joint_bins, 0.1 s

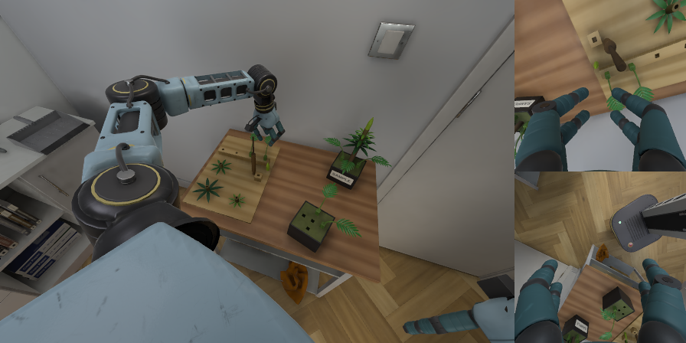R joints 96 52 -87 133 98 -93 -69, 339 -137 249, 0 0 -100, -87 50 0, 112, tips 19 -66 131, 19 66 131, -19 66 131, -19 -66 131. L joints 75 76 -79 90 -97 76 112, 504 452 166, 18 0 -98, -13 99 -2, 30, tips 19 23 131, 19 -23 131, -19 -23 131, -19 23 131. Torso joints 690. Base. Head 49 50. Camera 104 59 636, 43 49 -76, 75 -66 0

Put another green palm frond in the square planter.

128 128 128 128 128 128 128 255 128 128 128 128 128 128 128 128 128 128 128 128 122 128 125 124 126 120 138 68 128 128 128 128 128 128 128 128 128 128 128 128 128 128 128 128 128 128
